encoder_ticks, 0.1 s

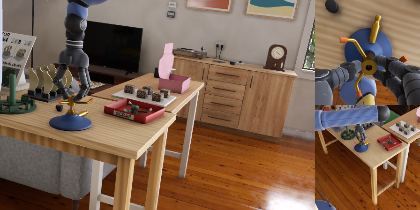R joints 70 96 -91 119 -71 -8 -108, 425 -662 113, 0 0 -100, -77 -64 0, 21, tips 0 -22 176, 15 22 178, -15 21 178. Torso joints 803. Base. Camera -625 -103 431, 70 -67 -26, -66 -74 12
2847,3145,1018,3403,1238,1956,818,21,0,-22,176,15,22,178,-15,21,178,803,0,0,2048

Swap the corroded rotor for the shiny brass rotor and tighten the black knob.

2843,3143,1015,3400,1245,1953,816,6,0,-9,170,15,9,174,-15,10,174,803,0,0,2048
